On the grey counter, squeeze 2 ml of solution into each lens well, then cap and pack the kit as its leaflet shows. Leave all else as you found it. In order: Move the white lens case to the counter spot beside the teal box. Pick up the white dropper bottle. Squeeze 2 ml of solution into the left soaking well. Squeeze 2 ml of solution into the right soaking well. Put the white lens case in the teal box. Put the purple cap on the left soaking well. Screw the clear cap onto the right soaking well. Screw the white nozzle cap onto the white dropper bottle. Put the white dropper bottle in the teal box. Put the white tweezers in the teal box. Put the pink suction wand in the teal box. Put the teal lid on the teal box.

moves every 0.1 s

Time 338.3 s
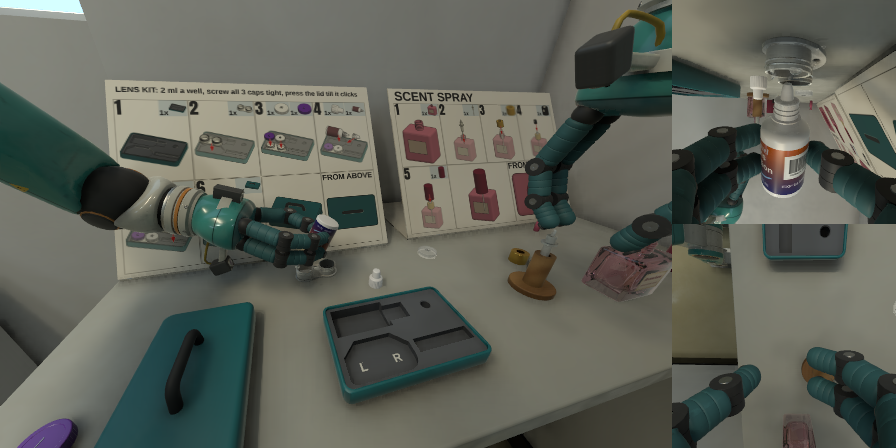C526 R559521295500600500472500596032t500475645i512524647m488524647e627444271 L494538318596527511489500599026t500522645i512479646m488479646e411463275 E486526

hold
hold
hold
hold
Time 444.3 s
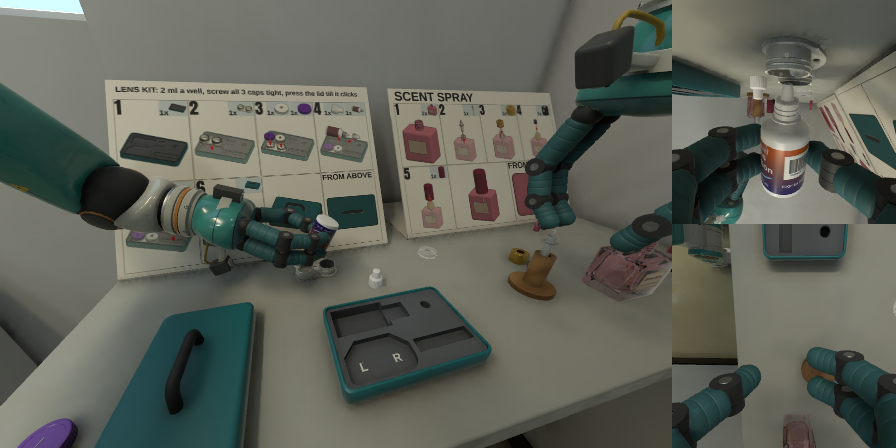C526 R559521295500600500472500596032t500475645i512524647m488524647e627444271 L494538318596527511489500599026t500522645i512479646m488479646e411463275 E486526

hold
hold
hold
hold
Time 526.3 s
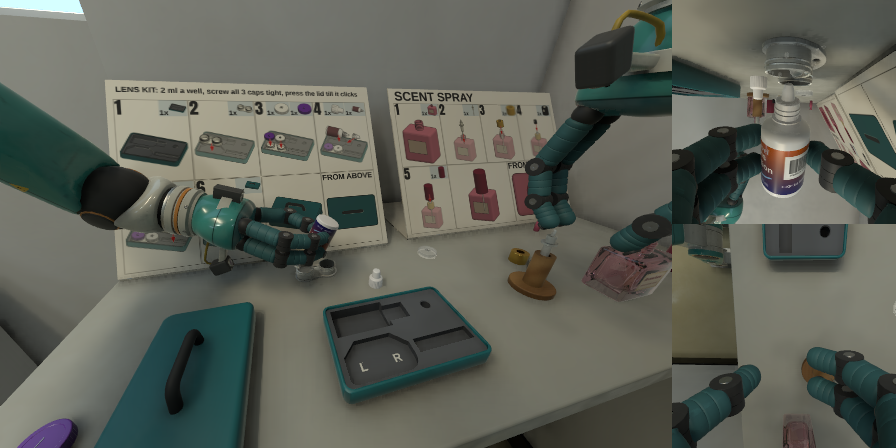C526 R559521295500600500472500596032t500475645i512524647m488524647e627444271 L494538318596527511489500599026t500522645i512479646m488479646e411463275 E486526

hold
hold
hold
hold
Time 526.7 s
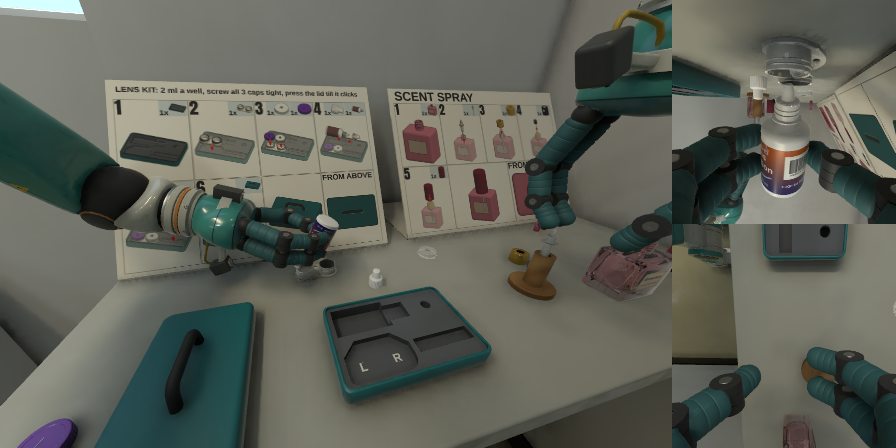C526 R559521295500600500472500596032t500475645i512524647m488524647e627444271 L494538318596527511489500599026t500522645i512479646m488479646e411463275 E486526

hold
hold
hold
hold
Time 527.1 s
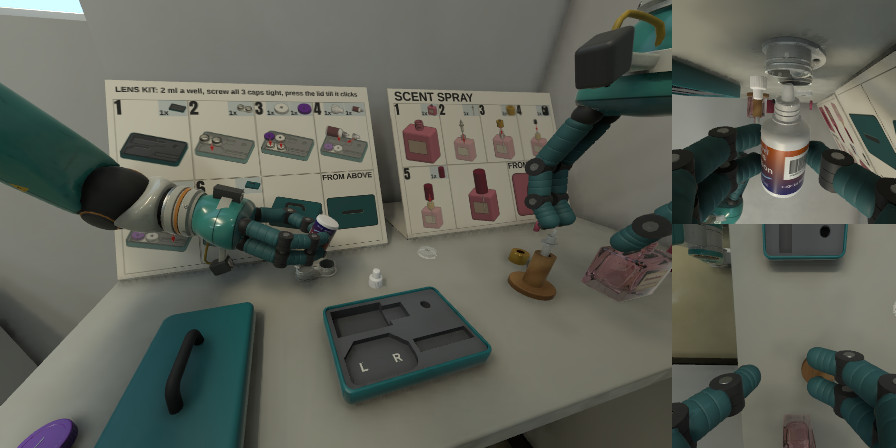C526 R559521295500600500472500596032t500475645i512524647m488524647e627444271 L494538318596527511489500599026t500522645i512479646m488479646e411463275 E486526

hold
hold
hold
hold
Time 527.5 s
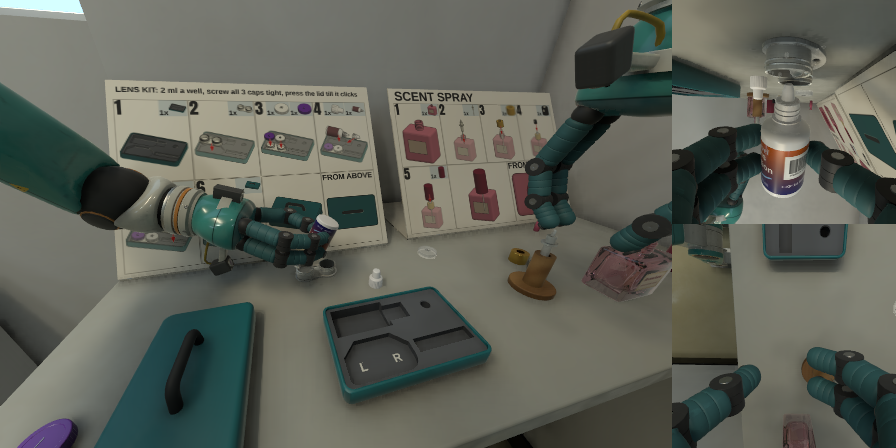C526 R559521295500600500472500596032t500475645i512524647m488524647e627444271 L494538318596527511489500599026t500522645i512479646m488479646e411463275 E486526

hold
hold
hold
hold
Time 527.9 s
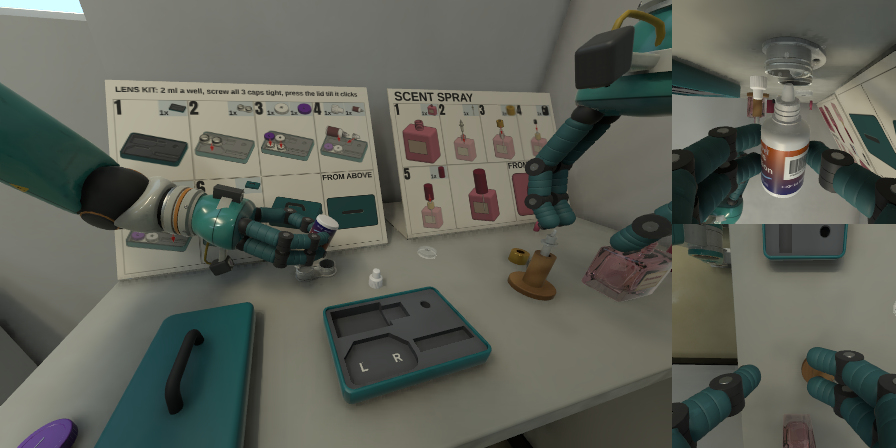C526 R559521295500600500472500596032t500475645i512524647m488524647e627444271 L494538318596527511489500599026t500522645i512479646m488479646e411463275 E486526

hold
hold
hold
hold
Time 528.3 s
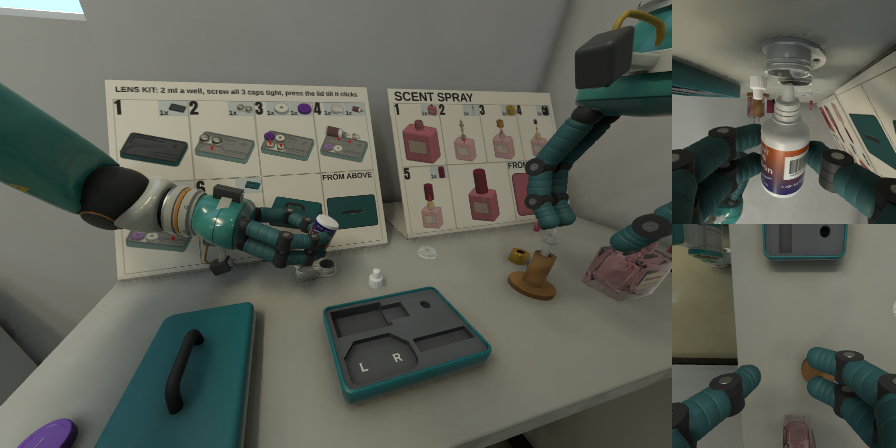C526 R559521295500600500472500596032t500475645i512524647m488524647e627444271 L494538318596527511489500599026t500522645i512479646m488479646e411463275 E486526

hold
hold
hold
hold
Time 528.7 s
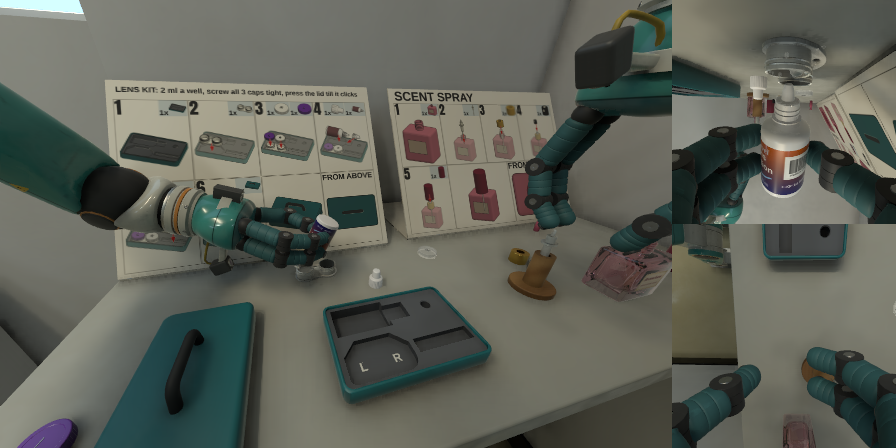C526 R559521295500600500472500596032t500475645i512524647m488524647e627444271 L494538318596527511489500599026t500522645i512479646m488479646e411463275 E486526

hold
hold
hold
hold
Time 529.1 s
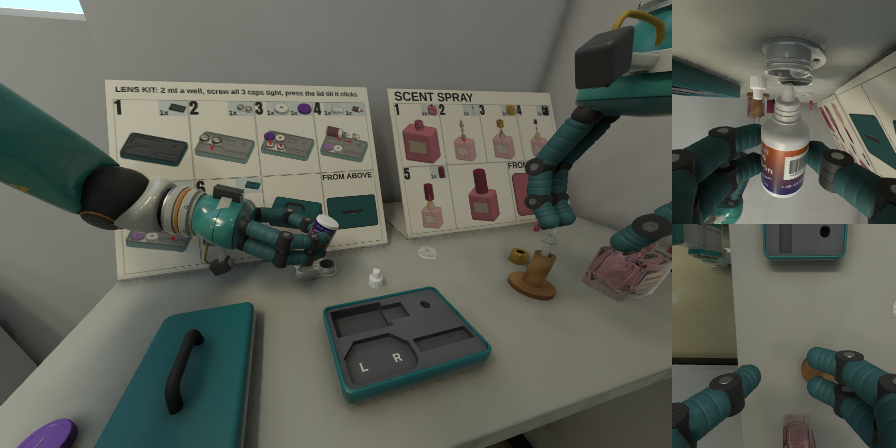C526 R559521295500600500472500596032t500475645i512524647m488524647e627444271 L494538318596527511489500599026t500522645i512479646m488479646e411463275 E486526

hold
hold
hold
hold
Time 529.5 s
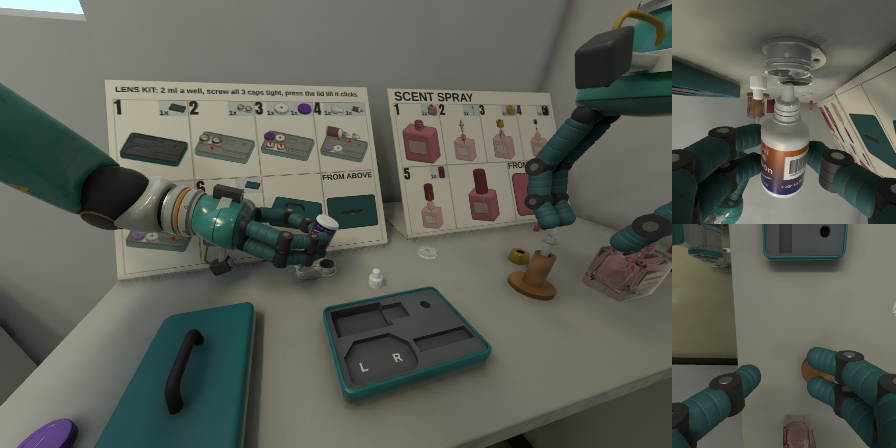C526 R559521295500600500472500596032t500475645i512524647m488524647e627444271 L494538318596527511489500599026t500522645i512479646m488479646e411463275 E486526

hold
hold
hold
hold
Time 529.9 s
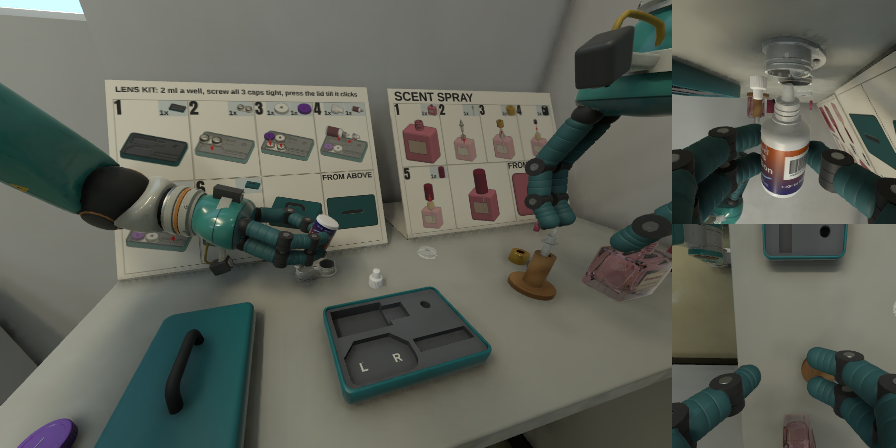C526 R559521295500600500472500596032t500475645i512524647m488524647e627444271 L494538318596527511489500599026t500522645i512479646m488479646e411463275 E486526

hold
hold
hold
hold
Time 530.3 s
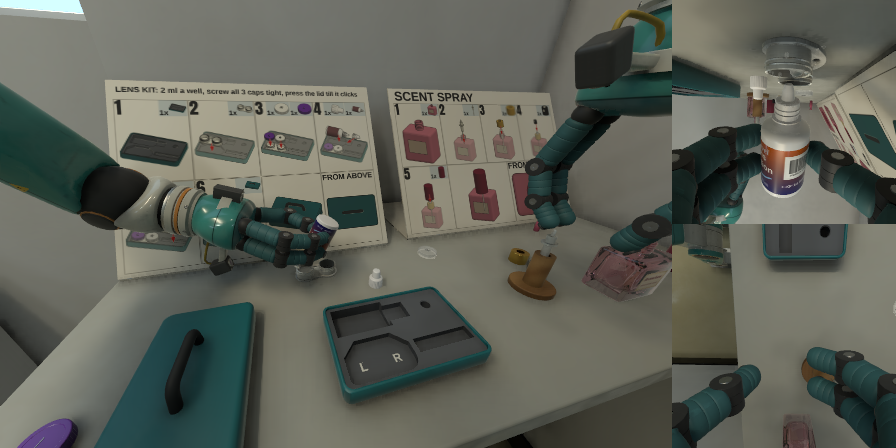C526 R559521295500600500472500596032t500475645i512524647m488524647e627444271 L494538318596527511489500599026t500522645i512479646m488479646e411463275 E486526

hold
hold
hold
hold
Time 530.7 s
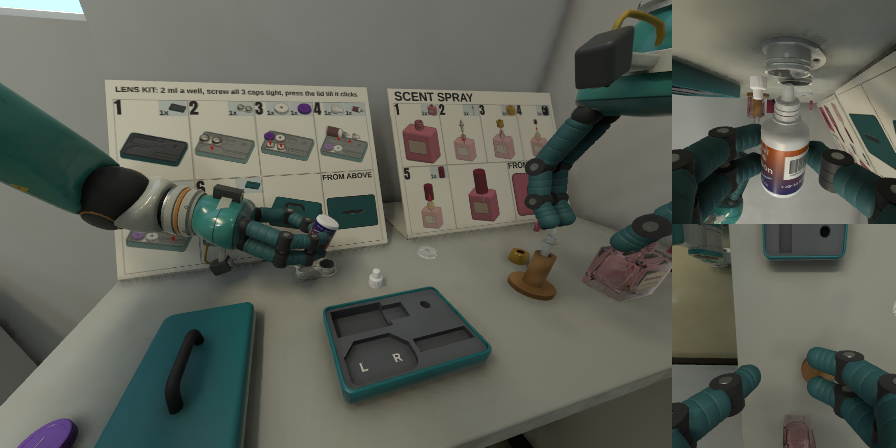C526 R559521295500600500472500596032t500475645i512524647m488524647e627444271 L494538318596527511489500599026t500522645i512479646m488479646e411463275 E486526

hold
hold
hold
hold
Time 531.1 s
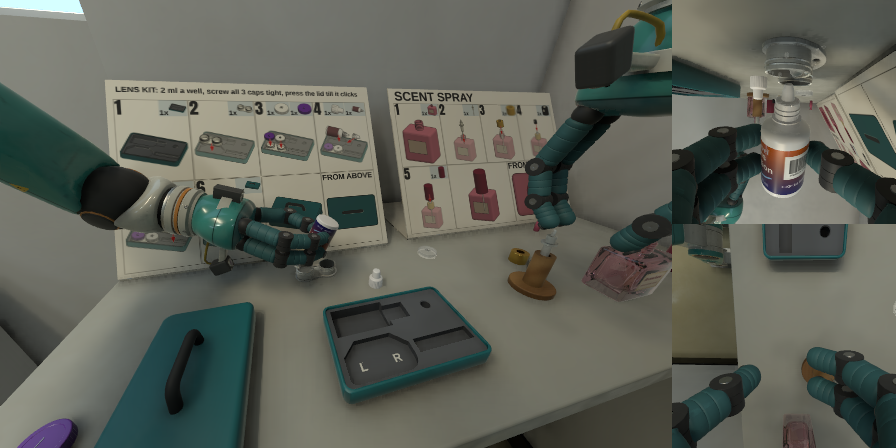C526 R559521295500600500472500596032t500475645i512524647m488524647e627444271 L494538318596527511489500599026t500522645i512479646m488479646e411463275 E486526

hold
hold
hold
hold
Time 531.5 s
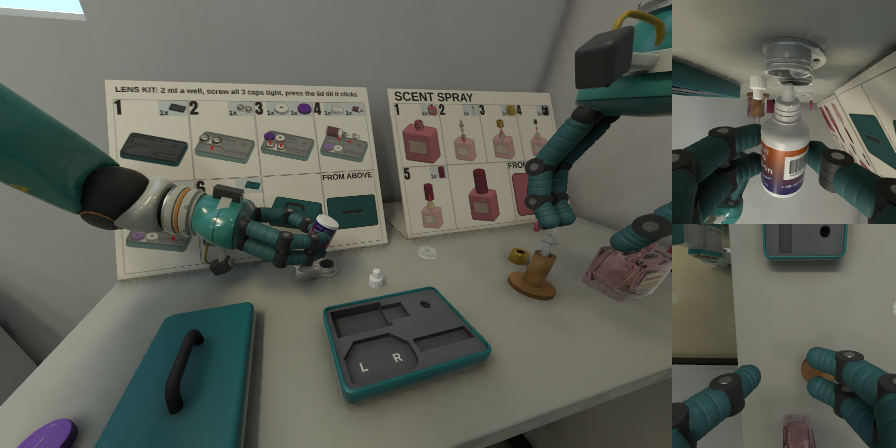C526 R559521295500600500472500596032t500475645i512524647m488524647e627444271 L494538318596527511489500599026t500522645i512479646m488479646e411463275 E486526

hold
hold
hold
hold
